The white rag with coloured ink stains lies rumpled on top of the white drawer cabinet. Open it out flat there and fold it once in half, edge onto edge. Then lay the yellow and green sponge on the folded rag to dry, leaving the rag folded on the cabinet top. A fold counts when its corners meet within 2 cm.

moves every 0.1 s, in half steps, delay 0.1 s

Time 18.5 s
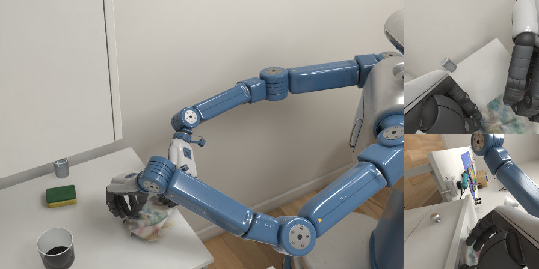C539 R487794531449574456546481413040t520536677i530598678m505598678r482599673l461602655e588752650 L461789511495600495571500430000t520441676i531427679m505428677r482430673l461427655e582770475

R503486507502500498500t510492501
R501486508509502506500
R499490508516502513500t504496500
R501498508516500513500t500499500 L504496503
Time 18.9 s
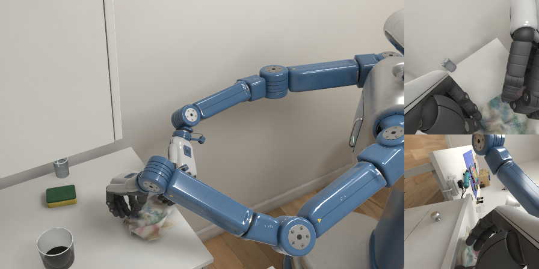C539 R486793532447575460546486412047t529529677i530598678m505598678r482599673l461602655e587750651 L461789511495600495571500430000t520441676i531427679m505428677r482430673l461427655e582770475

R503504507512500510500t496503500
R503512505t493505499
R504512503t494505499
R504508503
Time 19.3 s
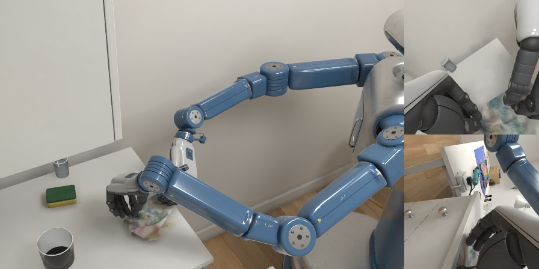C539 R486795533442574466547496412044t524533677i530598678m505598678r482599673l461602655e587747651 L461789511495600495571500430000t520441676i531427679m505428677r482430673l461427655e582770475

Rt498501500
R504504503502500500500t499501500
Ri500501500
hold
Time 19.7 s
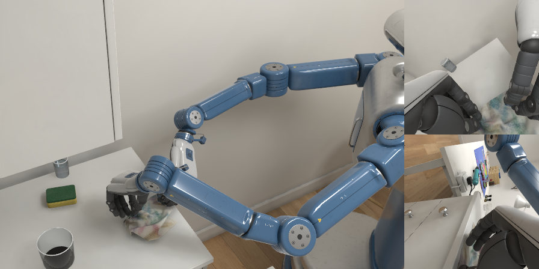C539 R486795533442574466547495412042t521534676i529597678m505598678r482599673l461602655e587747651 L461789511495600495571500430000t520441676i531427679m505428677r482430673l461427655e582770475

R504504503498500498500
R502504502496500497500t500501500i501500501m500499500r500498500l500498500
Rt500502500i501501500r500496500l500496500
R504502503500500500500t501511498i501496499m500497499r500495500l500495500
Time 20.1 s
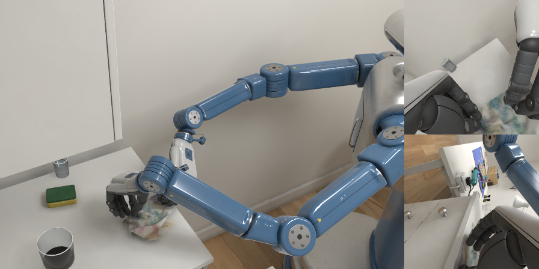C539 R486795533443574464547493412041t521535676i529597678m505597678r482598673l461601655e587748651 L461789511495600495571500430000t520441676i531427679m505428677r482430673l461427655e582770475

R504504503500502500500t502523494i500490497m500494498r500496500l500496500
R504502503498504498500t503529491i500485496m501492497
Ri500486497m501493498r500498500l500497500
R501500506498502500500t500508498i500492499m500496500r500497500l501496500
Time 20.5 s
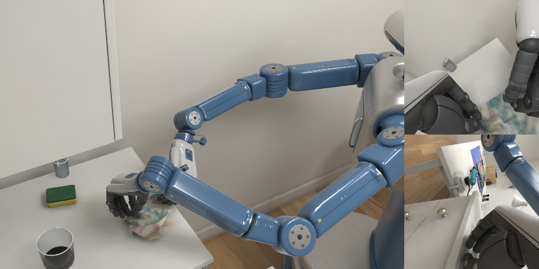C539 R486796532444574464545491411006t524561669i529587675m506590675r482593673l460596655e587749652 L461789511495600495571500430000t520441676i531427679m505428677r482430673l461427655e582770475

R501500504496504499500i500496500m500497501r500496500l501496500 L504496501
R501500504496504497500i500496500m500497501r500496500l500496500
R501500504496504497500t500503500i500494499m500496500r500496500l500496500 L502496500
R501500504496506497500m500496499r500496500l500496500
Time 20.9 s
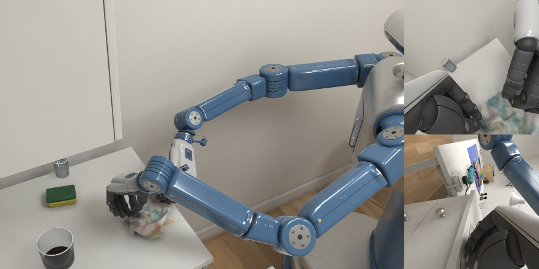C539 R486796533444574463543488410000t524564669i529582675m506586676r482588673l461591655e587750653 L461789511495600495571500430000t520441676i531427679m505428677r482430673l461427655e582770475

R501500504494506497500t500505499i500494499m500496499r500496500l500497500e503502496
R501500504494506497500r500497500l500497500
R501500504494508497500t500506498i500493498m500498500r500497500
R502500502493508495500i500492498m500498500l500497500
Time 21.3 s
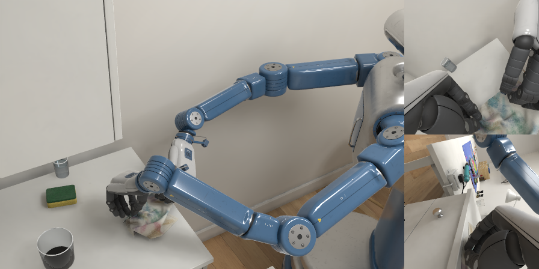C539 R486796533444574463539484409000t523566670i529581676m506581675r482584673l461586655e587750655 L461789511495600495571500430000t520441676i531427679m505428677r482430673l461427655e582770475

R501500504491508494500t501507498i500492498m500498500r500498500
R501500504492508497500t501510496i500490497m500497499l500498500
R504500503496506497500t501511496i500489497m500497500r500498500l500498500
R504500501498502500500t498486506i501503502m500503503r500496500l500497500
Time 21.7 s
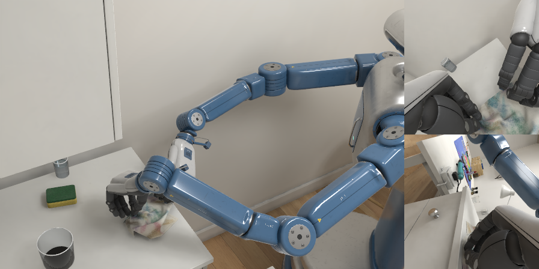C539 R486796533445574462533478408000t523567670i529581676m506578675r482581673l461584655e587751658 L461789511495600495571500430000t520441676i531427679m505428677r482430673l461427655e582770475

Rt498488506i500500501m500501503r500494500l500495500
Rt499491505i500499501m500499502r500494500l500494500
Rt500499502m500496500r500494499l500494500
R502502502t501501501i500498501m500495500r500494499l500494500
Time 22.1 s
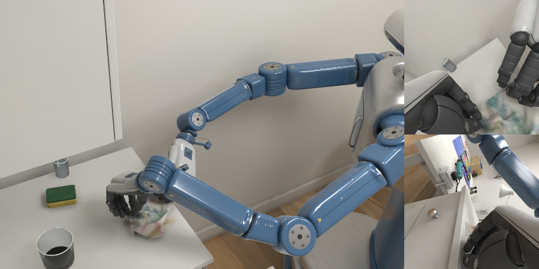C539 R486796533445574462533477408000t521558676i529579677m506578678r482575673l460577655e587752659 L461789511495600495571500430000t520441676i531427679m505428677r482430673l461427655e582770475

Rt501494501i500502501m500503500r500508500l500506500
R497498504t501488500i501506500m500508500r500514500l500514500
R495492503502502502500t501483500i501511500m500512500r500514500l500514500
R488484508505502505500t501479501i500513500m500511501r500512500l500509500
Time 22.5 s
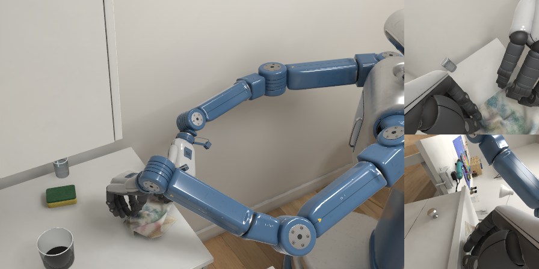C539 R485795533445574462533478408008t521553675i530583678m506582678r482583672l460585655e587752658 L461789511495600495571500430000t520441676i531427679m505428677r482430673l461427655e582770475

R482478511507502509500t501479500i500511500m500511500r500511500l501511500
R475480516508502512500i500508500m500509500r500510500l501511500
R471486517510502514500t500498500i500504500
R466494519511504516500t500504501
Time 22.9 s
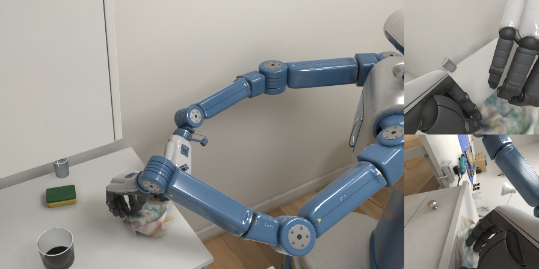C539 R480792536439572467533485407045t522530676i530596678m506595678r482596672l461599655e587748657 L461789511495600495571500430000t520441676i531427679m505428677r482430673l461427655e582770475

R464498518511504516500t500505501r500501500
R471502515510502512500l500501500
R480504513508502510500
R490510508507502507500
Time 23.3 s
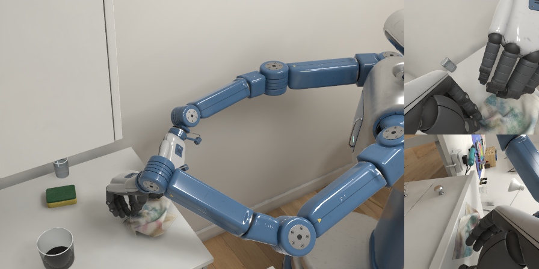C539 R472793539432569473532495405041t522535677i530597678m506597678r482598672l461600655e587747652 L461789511495600495571500430000t520441676i531427679m505428677r482430673l461427655e582770475

R495512507
R501512504502500502500
R504506503
R504504503
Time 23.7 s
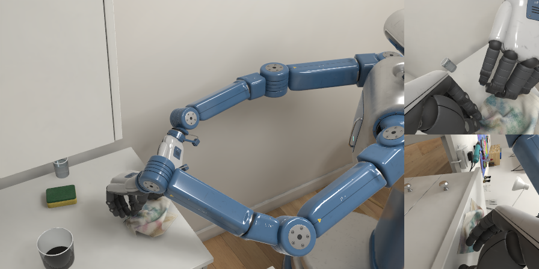C539 R470795540430567475532498405040t522535677i529597678m506597678r482598672l461601655e587747651 L461789511495600495571500430000t520441676i531427679m505428677r482430673l461427655e582770475

hold
hold
R506504503 L501498504
R511504506 L503498509498502502500
R517504507e501500506 L504496515498506502500
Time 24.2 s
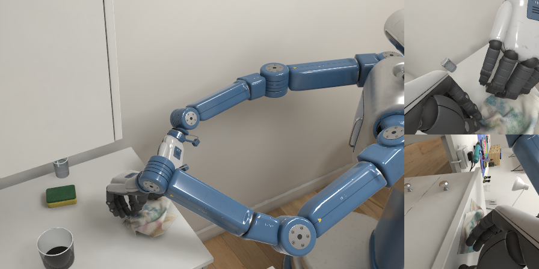C539 R470795540430567475532498405040t522535677i529597678m506597678r482598672l461601655e587748651 L461789511495600495571500430000t520441676i531427679m505428677r482430673l461427655e582770475

R525502508502498502500i502501501e497500516 L503496519498508502500
R529502509e499502520 L503496521497510504500
R531502509502496500500e501504520 L502498523497510504500
R531502509e501504518 L504496525497510504500
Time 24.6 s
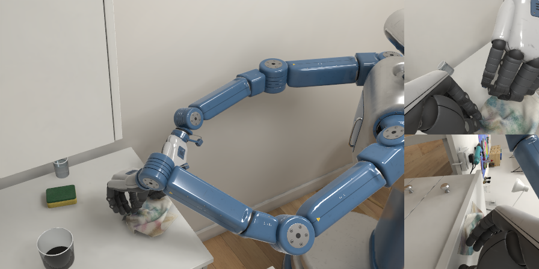C539 R473795541429566475532498405040t522535677i529597678m506597678r482598672l461601655e586746658 L461789514493600494567500426000t520441676i531427679m505428677r482430673l461427655e581770476

R531502509i502501500e499502516 L504496525498510502500
R531502511502498498500e499500516 L502496523498510502500
R533502510500496498500e499502516 L502496523499508504500
R529504509 L502498523499508504500
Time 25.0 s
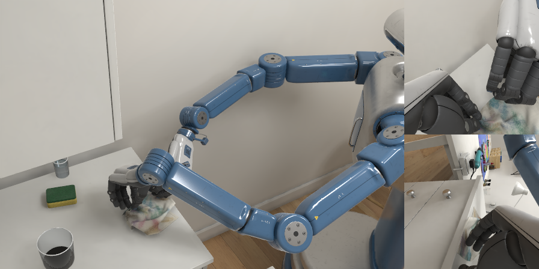C539 R479795543429566474533498406040t522535677i530597678m506597678r482598672l461601655e586745665 L461789519491599492562500421000t520441676i531427679m505428677r482430673l461427655e580771478

R527502509 L503496521498508502500
R521502508502498498500 L504496515498506502500
R515502505 L504498511500504502500
R510498502 L503498505
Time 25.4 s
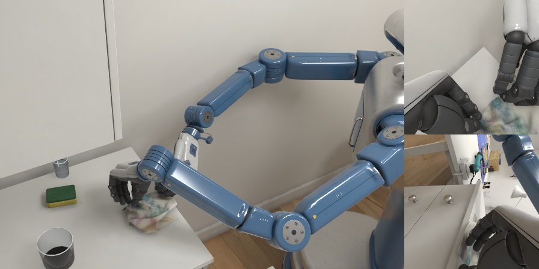C539 R483795544430566473534497406040t522535677i530597678m506597678r482598672l461601655e586743671 L460789523489599492557500418000t520441676i531427679m505428677r482430673l461427655e579771480

R508492501
R507486505496498497500
R507480507489496496500i500501500
R506484511481492493500i499500500 L504496503
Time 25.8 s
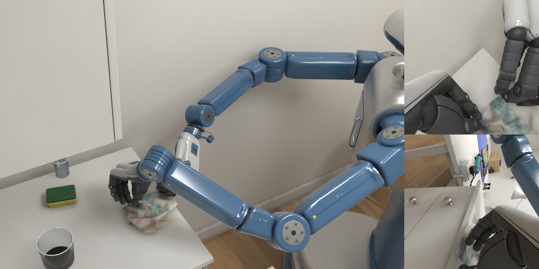C539 R485794544431567472535497406041t522535677i531598678m506597678r482598672l461601655e586743672 L460789523488599492557500418000t520441676i531427679m505428677r482430673l461427655e579771480

R508490512473490489500
R508496514469490489500i499499500
R507496515468492488500e511572504
R508496514468492488500e511558498
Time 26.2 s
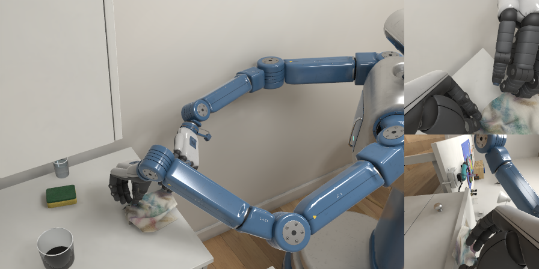C539 R486792546438565456540479411041t522535677i530598678m506597678r482598672l461601655e588757676 L460789523488599492557500418000t520441676i531427679m505428677r482430673l461427655e580772480

R508496512470490487500e512552488
R508498512470490487500e512554480
R508498512468492486500e510554475
R508498512470492487500e509546471
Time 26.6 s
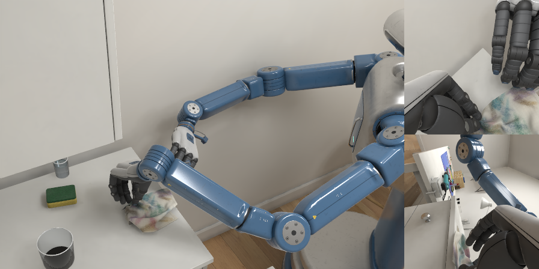C539 R488791547447559439543456421040t522535677i530597678m506597678r482598672l461601655e590767677 L461789523488599492557500418000t520441676i531427679m505428677r482430673l461427655e580772480

R508498510474492487500e507530471
R507496507480494488500e503518470
R506496503487496492500
R504498501
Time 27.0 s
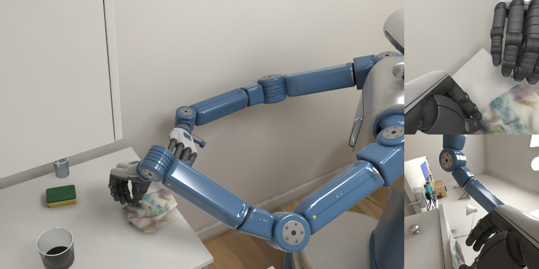C539 R489790549456550426542438433040t522535677i530597678m506597678r482598672l461601655e592774675 L460789523488599492557500418000t520441676i531427679m505428677r482430673l461427655e580772480

R504498501498500500500
hold
hold
hold
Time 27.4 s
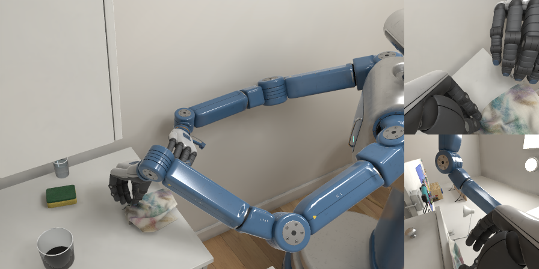C539 R490790548458549424541435436040t522535677i530597678m506597678r482598672l461601655e592775674 L460789523488599492557500418000t520441676i531427679m505428677r482430673l461427655e580772480

hold
R502496502
R502498502
R502498500
hold
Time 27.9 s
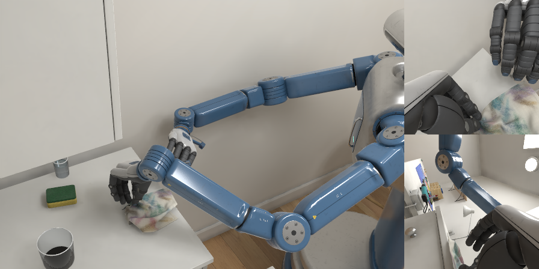C539 R489791548457549424541436436040t522535677i530597678m506597678r482598672l461601655e592775673 L460789523488599492557500418000t520441676i531427679m505428677r482430673l461427655e580772480

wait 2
R503498505 L504496503500502500500
R501502504 L503496505500504500500
R501508506 L505498509500506500500
R501512508 L504498511498510502500
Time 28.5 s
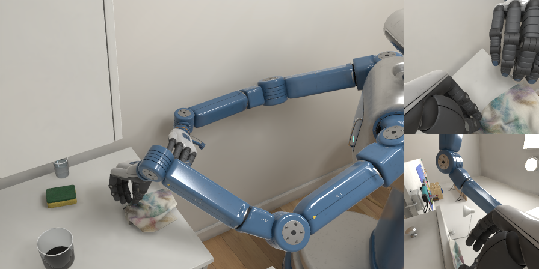C539 R489791549457549424541436435040t522535677i530597678m506597678r482598672l461601655e592776673 L461789524488599492556500417000t520441676i531427679m505428677r482430673l461427655e579771480

R500516510 L506498513498512502500
R501518508 L507498515500514502500
R501518504 L507498515500516500500
R502516502 L507498515500516500500
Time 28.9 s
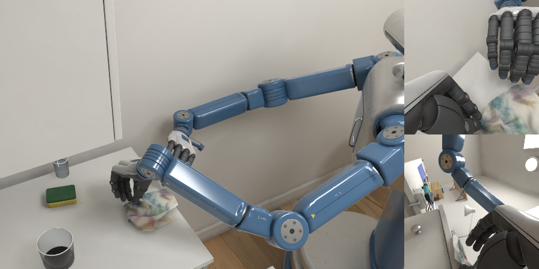C539 R488795550457549424541436436040t522535677i530597678m506597678r482598672l461601655e593777672 L461789526487599493548500412000t520441676i531427679m505428677r482430673l461427655e579772481

R504512503 L506498513500512500500
R504506503 L504498511500508500500
hold
R504496501
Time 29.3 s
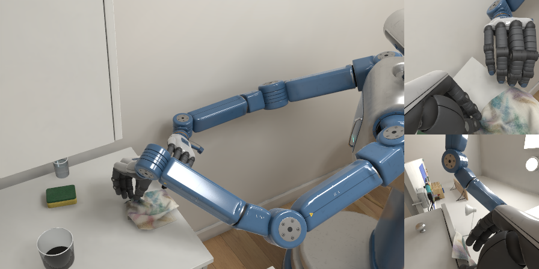C539 R488798550457549424541435436040t522535677i530597678m506597678r482598672l461601655e593779671 L462790529486599494540500408000t520441676i531427679m505428677r482430673l461427655e577771483

L504496501
hold
Ri500501500m500501500
R502500500496500497500t500498500i500503500m500503500r500503500l500502500
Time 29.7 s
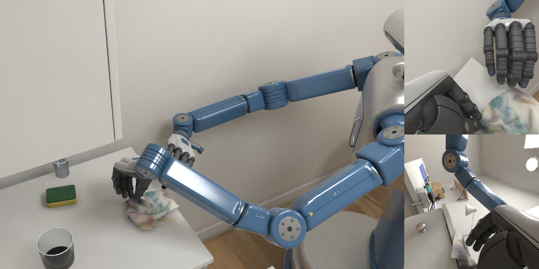C539 R488798550457549424541436435040t522535677i530597678m506597678r482598672l461601655e593779671 L462790529486599494540500408000t520441676i531427679m505428677r482430673l461427655e577771483

R503508496490502496500
R501518492481502493500r500502500
R500526488476504488500
R505522481478504488500
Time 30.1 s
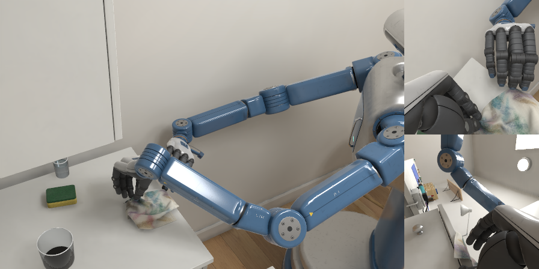C539 R488801549459544420537428442045t521533677i530600678m506600678r482601673l461603655e595783668 L462790529486599494540500408000t520441676i531427679m505428677r482430673l461427655e577771483

R513514474485502493500
R519502471e503504470
R522496469498502500500e501502484
R521488475
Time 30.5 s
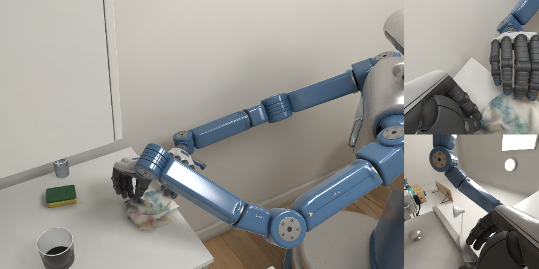C539 R490803543460538417533421448045t522533677i530600678m506600678r482601673l461603655e597788661 L462790529486599494540500408000t520441676i531427679m505428677r482430673l461427655e577771483

R521480485
R517474497
R514472502
R510474504
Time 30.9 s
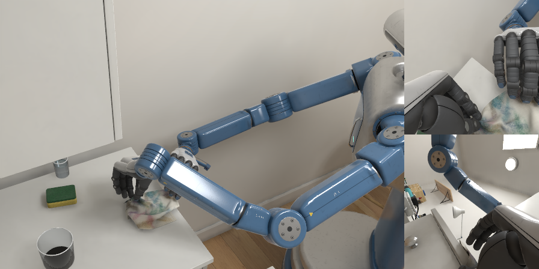C539 R493800540459538417533421448045t522533677i530600678m506600678r482601673l461603655e598790664 L462790529486599494540500408000t520441676i531427679m505428677r482430673l461427655e577771483

R506480503
R504488503
hold
hold
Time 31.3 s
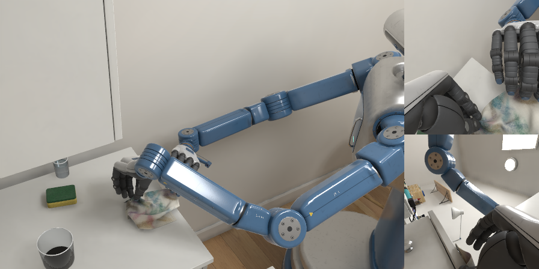C539 R493797540459538417533421448045t522533677i530600678m506600678r482601673l461603655e598789666 L462790529486599494540500408000t520441676i531427679m505428677r482430673l461427655e577771483

R501494506t500502500i500498500m500499500
R496490511t500505500i500495500m500496500r500496500l500496500
R493490515t500506500i500494500m500495500r500495500
R493490515t500505500i500494500m500495500r500495500l500495500
R494492513t500504500i500495500m500495500r500495500l500495500
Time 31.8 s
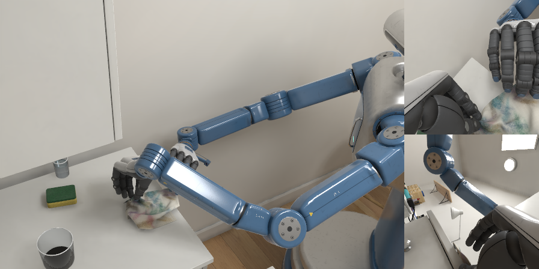C539 R492796542460538417533421448037t522538677i530595678m506596678r482597673l461600655e597788666 L462790529486599494540500408000t520441676i531427679m505428677r482430673l461427655e577771483

R494494513t500504499i500497499m500499499r500494500l500493500
R496496510t501513497i500493498m500496499r500493500l500493500
R496498510t499501500i500497500m500497500r500499500l500498500
R499502508t499500501i500498501m500497501r500498500l500497500
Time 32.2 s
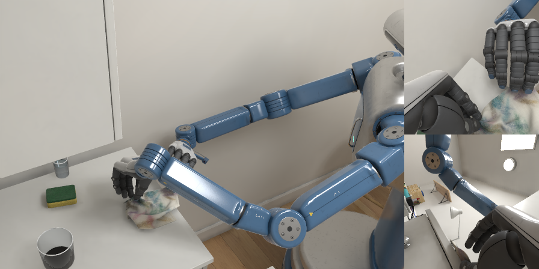C539 R490796544460538417533421448024t522545676i530589677m506592677r482590673l461592655e597787666 L462790529486599494540500408000t520441676i531427679m505428677r482430673l461427655e577771483

R499504508t499499502i500498501m500496501r500496500
Rt500503500i500497500m500495500
R504498503t500506498i500496499m500498499r500495500l500496500
Rt501512496i500493498m500497498r500494500l500494500
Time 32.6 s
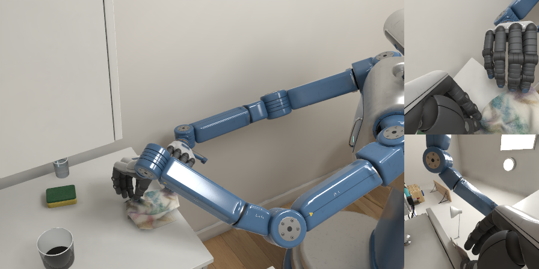C539 R489797545460538417533421448018t521546677i530585678m506587678r482586673l461589655e597787665 L462790529486599494540500408000t520441676i531427679m505428677r482430673l461427655e577771483

Rt500501500i500498500m500497500r500498500l500497500
Rt500498502i500498501r500496500l500496500
Rt499497502i500499501m500497501r500495500l500494500
Rt500502501i500496500m500496500
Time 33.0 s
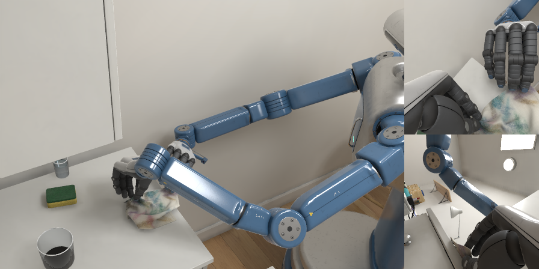C539 R490797545459538417533421448010t522551676i530582678m506583678r482581673l461584655e597787665 L462790529486599494540500408000t520441676i531427679m505428677r482430673l461427655e577771483

Rt500504500i500495500m500495500r500495500l501494500
Rt500504500i500495500m500495500r500495500l500494500
Rt500505500i500495500m500495500r500495500
Rt500504500i500495500m500495500r500496500
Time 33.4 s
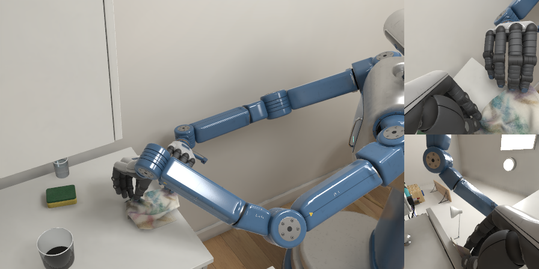C539 R490797545459538417533421448002t522554676i530576678m506578678r482574673l461576656e597787665 L462790529486599494540500408000t520441676i531427679m505428677r482430673l461427655e577771483

Rt500505500i500494500m500495500
Rt500506500m500495500
Rt500507500
Rt501511496i499492497m500498499
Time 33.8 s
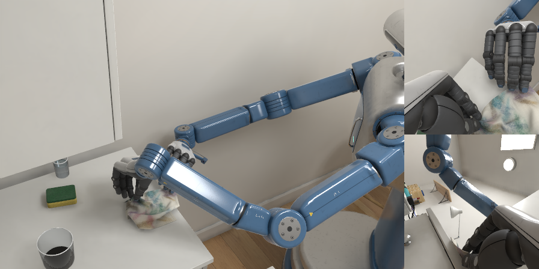C539 R490797545459538417533421448000t521555678i530574679m506572678r482570673l460573655e597787665 L462790529486599494540500408000t520441676i531427679m505428677r482430673l461427655e577771483

Rt502524491i498486495m500494497
Rt502525491i498486495
Rt502521493i499490496m500496498
hold
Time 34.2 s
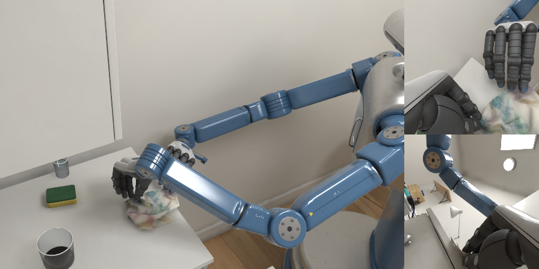C539 R490797545459538417533421448000t521556678i530572679m506569678r482570673l460573655e597787665 L462790529486599494540500408000t520441676i531427679m505428677r482430673l461427655e577771483

hold
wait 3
R504484501502500502500 L502492498500500502500
R505468497505502505500e489476504 L501484494
R504444490513504508500t502522493i498489496 L498470486500496502500
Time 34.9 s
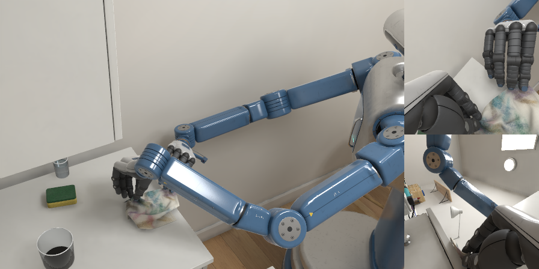C539 R490795545459538417534422447000t521555678i530572678m506569677r482570673l460573655e596787666 L462789528485599494540500408000t520441676i531427679m505428677r482430673l461427655e577771483

R505428485518506511500t502520494i499490497 L497456479500494502500
R506416475524508514500t502523492i499488496m501496498 L495446473500492502500
R505416468528508517500t503526491i498486495m501495498e471410515 L494442466500492502500
R506414463529508517500t503529489i497484494m501494497 L492438464500492502500
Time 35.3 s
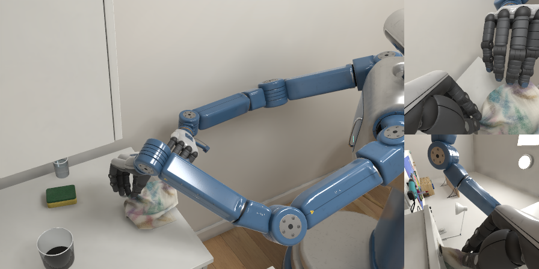C539 R490782541452546426537433435000t521556678i531573679m506570678r482570673l460573655e593777672 L460780523485599493544501410000t520441676i531427679m505428677r482430673l461427655e577767482

R504416462531510518500t504532488i498482493m500493497 L492436464499492504500
R507418461531510518500t504534486i498480492m500492496 L492436464499490504500
R507420459532510516500t504535485e483360469 L492438464499490504500
R507428461534510516500t504535485 L494446464499492504500
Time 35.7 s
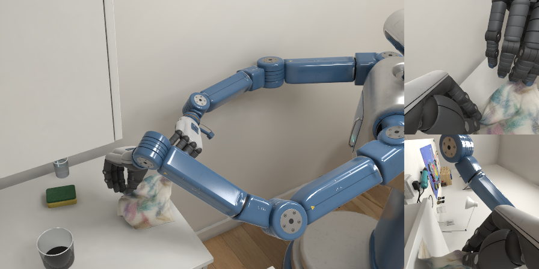C539 R489766533441555441539455420000t520558678i529573679m505569678r482570673l460573655e587753674 L458768515484598492550502413000t520441676i531427679m505428677r482430673l461427655e575760481

R507434461534510516500e498370441 L494452464499492504500
R507444461534510514500e506398430 L492460464500490502500
R505448460532508514500 L490464466500490502500
R504450464530508513500e516418420 L491464468499492504500
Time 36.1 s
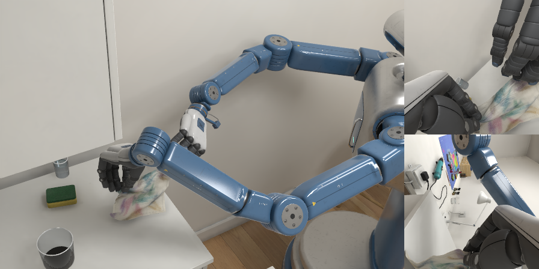C539 R489755525432560459536479409000t519558677i528574679m505570678r482570673l460573655e587725665 L455759507483598492555503417000t520441676i531427679m505428677r482430673l461427655e574754481

R507458471529508511500e518440422 L495472471499494504500
R508468479521508508500e515464438 L497478479497494504500
R506478489513506504500i500478491e510486455 L498486489
R502488498 L498492498
